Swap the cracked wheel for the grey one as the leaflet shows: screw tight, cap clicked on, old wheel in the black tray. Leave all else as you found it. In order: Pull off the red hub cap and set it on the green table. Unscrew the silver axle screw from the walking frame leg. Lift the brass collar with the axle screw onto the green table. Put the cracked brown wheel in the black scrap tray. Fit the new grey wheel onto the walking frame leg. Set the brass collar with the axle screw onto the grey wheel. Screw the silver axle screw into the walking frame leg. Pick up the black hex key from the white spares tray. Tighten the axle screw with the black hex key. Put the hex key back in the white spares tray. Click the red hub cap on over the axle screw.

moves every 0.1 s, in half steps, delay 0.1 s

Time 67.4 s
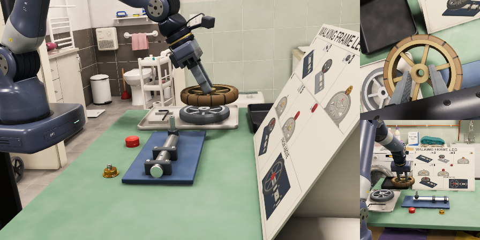C517 R524549468544589493484500401033e428454494

R597498543499498499500
R599504536
R601508529
R598520521
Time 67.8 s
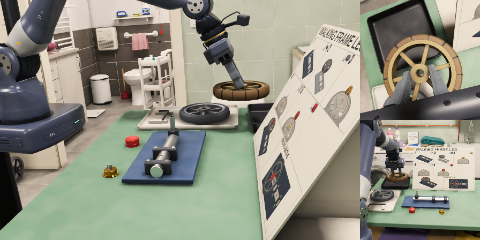C517 R546550476544589493485499401033e443466496

R597532517
R589538511
R579540506
R559530502
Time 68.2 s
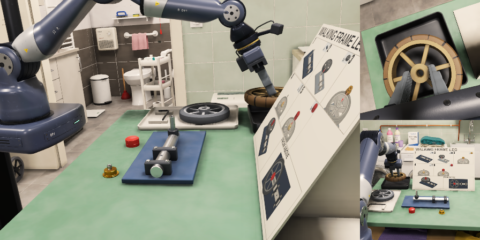C517 R566559479544589493485500401033e458487497

R537520501
R516506499
hold
R499496499
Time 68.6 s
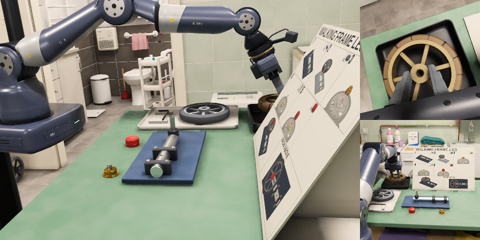C517 R571562479545589493485500401033e462495496

hold
hold
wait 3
R496494498
hold
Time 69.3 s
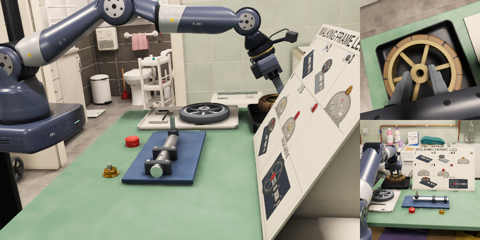C517 R571562479545589493485500401033e462495496

hold
R499498499
hold
R489500502
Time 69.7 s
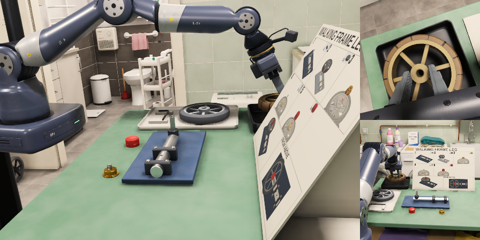C517 R571562479545589493485500401033e462495496

R471504507
R467516509
R480532505
R493540501
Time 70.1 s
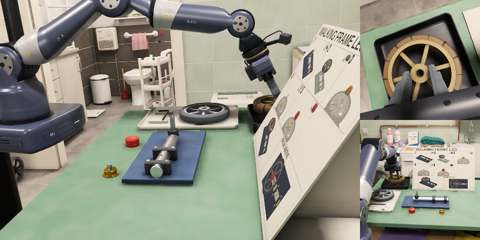C517 R567565481545589493485500401033e460490497

R497534500
R497518500
hold
hold
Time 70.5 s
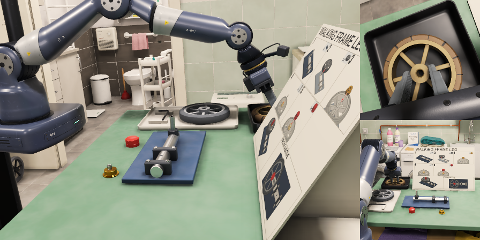C517 R567571481546589493485500401033e461491497

R499498499500500500500
hold
hold
R497498500
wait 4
R499498499500500500517
hold
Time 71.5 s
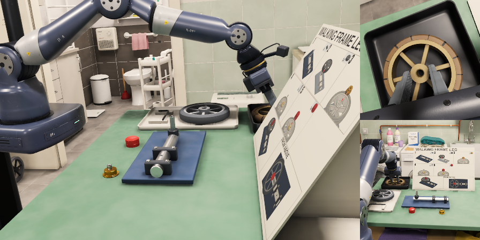C517 R567571481546589493485500401037e461491497

hold
R497498500
R497494500
R497478500
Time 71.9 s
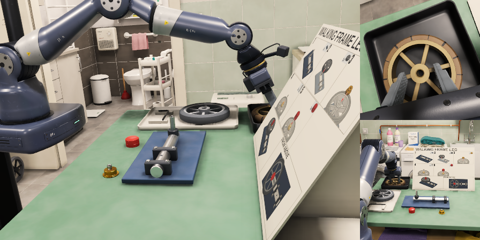C517 R567570481546589493485500401050e461491497

R497458500
R494430500
R486414502501500501500
R457424512501502504500
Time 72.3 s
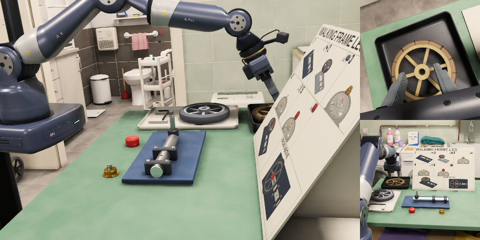C517 R566557481545589493485500401050e457485497

R426450523
R405472530501500504500
R397490530500500506500
R397498530500502506500
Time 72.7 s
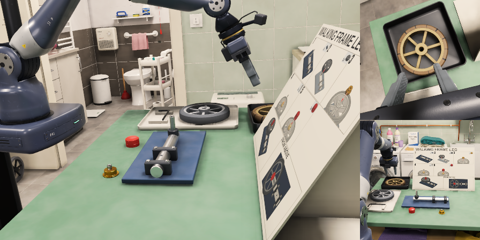C517 R547550487543590493484500401050e444466501

R395500531503502506509
R395502534503502506500
R398508534501502507500
R404514532
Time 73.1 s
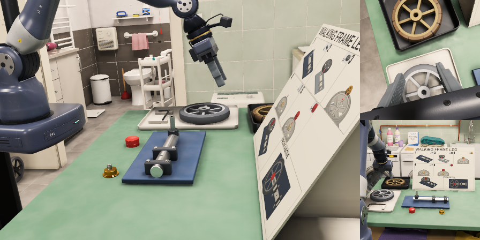C517 R525551494539592493482500402059e430454505

R417520528500500506500
R438516522501500504500
R461512514
R480506505
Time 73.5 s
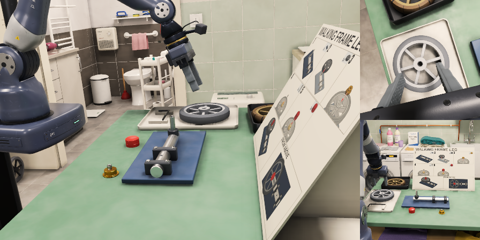C517 R512555499537593494482500402059e423449507

hold
hold
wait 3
R500500500
hold
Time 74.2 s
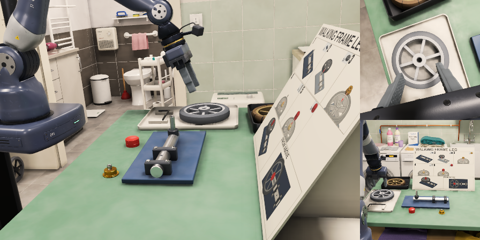C517 R511555499537593494482500402059e423449507

hold
R499502499500500500491
R507518499
R514538498500498500500
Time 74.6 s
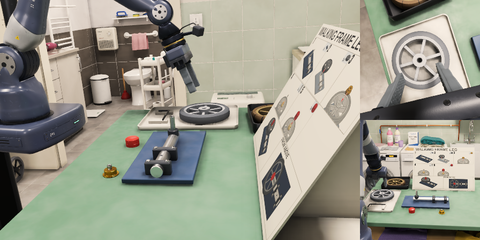C517 R511556499537593494482500402053e424450507

R519550496
R520552495500498500500
R517546498
R511534498
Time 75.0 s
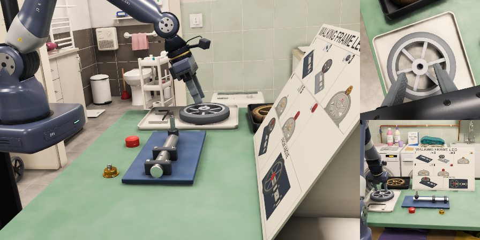C517 R516567499536593494484500401050e433456506

R506518497
hold
hold
hold
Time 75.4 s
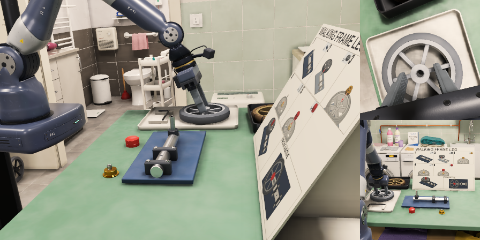C517 R517571499537593494484500401050e435457506

hold
R497498500
R496498501500500500460
R496498501500500500460
R497498500500500500460
R499498499500500500460
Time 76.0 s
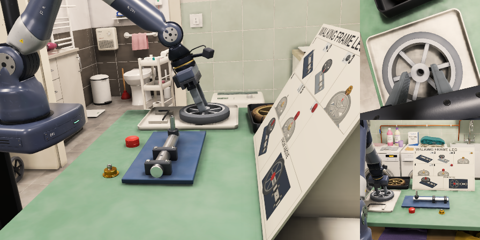C517 R517571499536593494484500401034e435457506

hold
hold
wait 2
R497476500
R497452500
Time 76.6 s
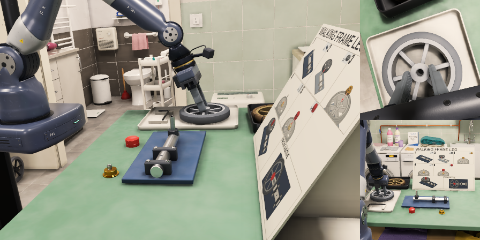C517 R517569499536593494484500401033e434457506

R497424500
R497408494
R486412470
R475434441
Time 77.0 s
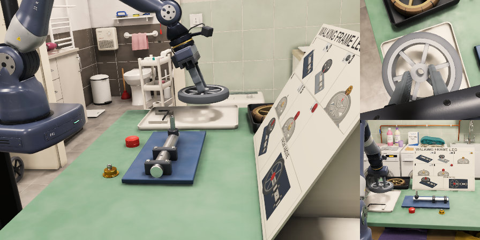C517 R516552496536593494484500401033e424450506

R465466418
R460490406
R457500401500500497500
R459500399
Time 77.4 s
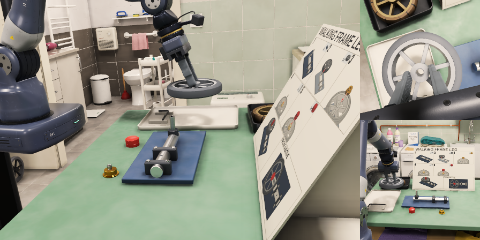C517 R508548477537593494484500401033e418447499

R459500399
R460500404500500500500
R461504408
R465506415
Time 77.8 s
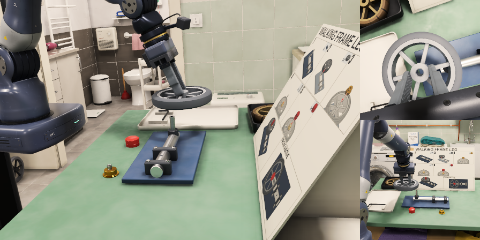C517 R499549455537593494484500401033e415447491

R474506437
R480504458
R489500480
hold
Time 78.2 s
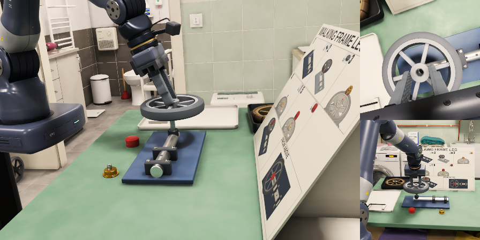C517 R495550445537593494484500401033e414448486

hold
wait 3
R497502500
R496506501
R497508503
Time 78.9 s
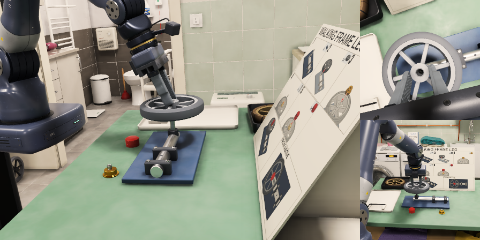C517 R495551445537593494484500401033e415448486

R499508501
R499508501
R497510500
R497510500
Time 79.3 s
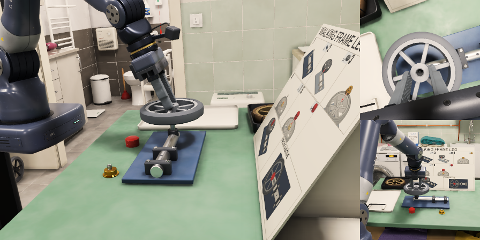C517 R495553445537593494484500401033e416449486

R499508499
R500508500
R499508501
R499508501
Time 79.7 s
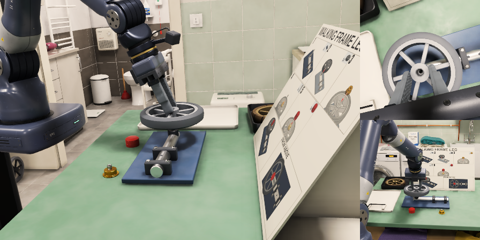C517 R495555445537593494484500401033e417450485

R497508500
R497508500
R499508501
R499508501
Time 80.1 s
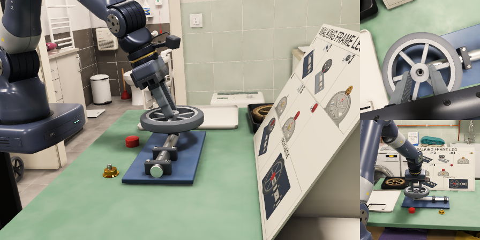C517 R495558445537593494484500401033e418450484

R500508500
R499508499
R497508500
R499508501
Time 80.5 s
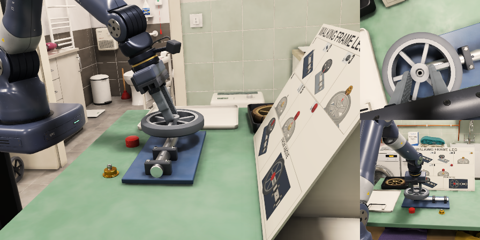C517 R495560445537593494484500401033e419451483

R499508501
hold
R500498500500500500500
hold
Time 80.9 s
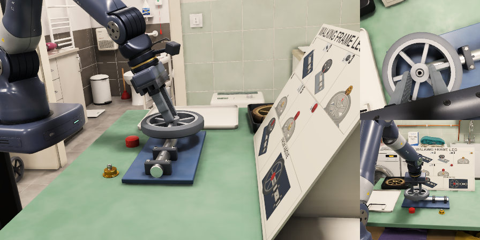C517 R495560445538592493484499401033e419451484

hold
hold
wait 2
R499500501500500500515
hold
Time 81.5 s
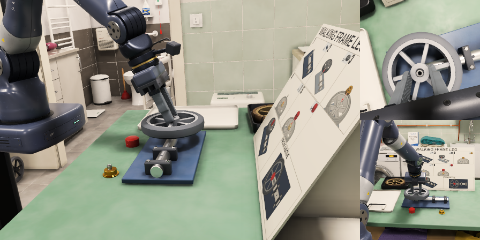C517 R495560445537592493484499401037e419451484

hold
hold
R499498499
R499482499
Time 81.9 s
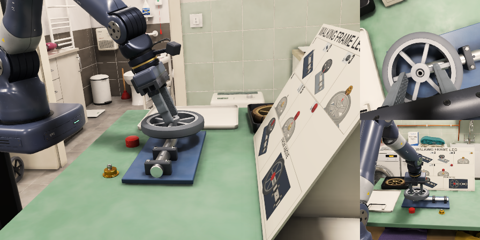C517 R495560445537593493484499401048e419451484

R496466498
R475462482
R449470463
R431484449501498499500
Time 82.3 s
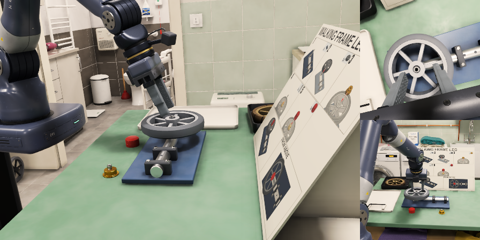C517 R490554441537592493484499401048e413448484

R424494442
R420498437
R420500440500500500506
R420506440501502501500
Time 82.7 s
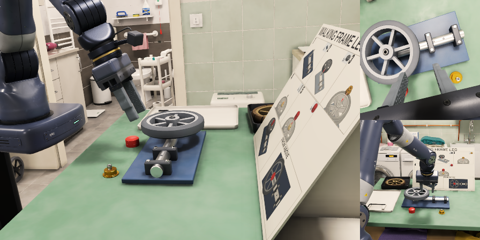C517 R473553428538592494485500401054e405446480

R426510441501504501500
R445516453501522504500
R469520472502544509500
R486526485504554510500
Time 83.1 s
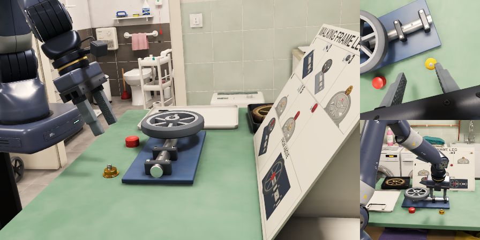C517 R460556418534594490468501405054e402447476

R495530491504556510500
R499530493502552509500
R499528493502550509500
R499522496503540506500
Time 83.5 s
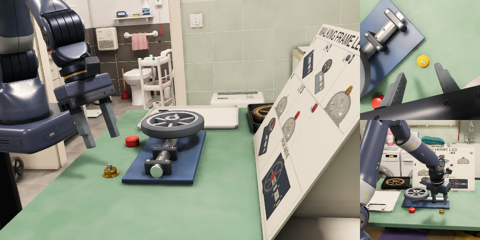C517 R460563416522596482434501425054e407449474

R497514497501526504500
R499506499500514503500
hold
hold
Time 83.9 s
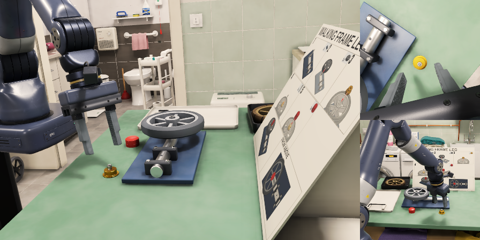C517 R460565415518596480425500434054e409450474

R503514497500500500490
R507530493
R509540492499498499500
R507540490
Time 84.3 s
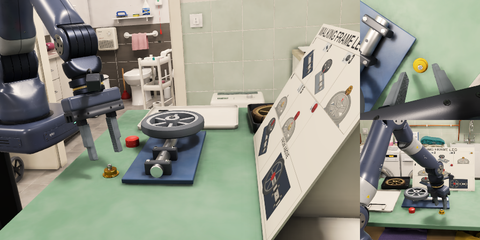C517 R462571414518596479425500434044e412453470

R505536493500500500500
R503528494
R503514497
hold
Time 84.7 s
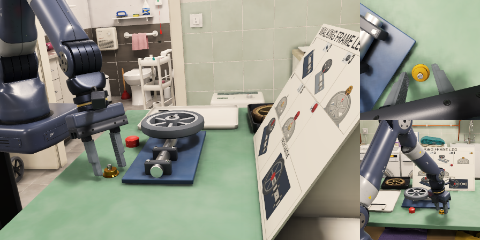C517 R463577413518596480425500434044e415457467

hold
hold
R497498503
R497498503500500500460
R497498503500500500460
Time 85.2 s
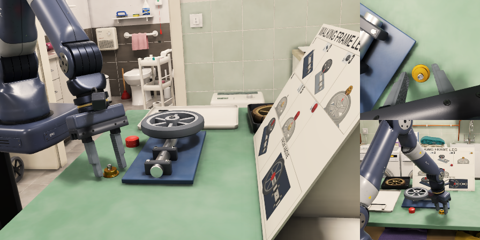C517 R462577413518596479425500434044e415457467

R499498501500500500460
R500498500500500500465
hold
R499500501
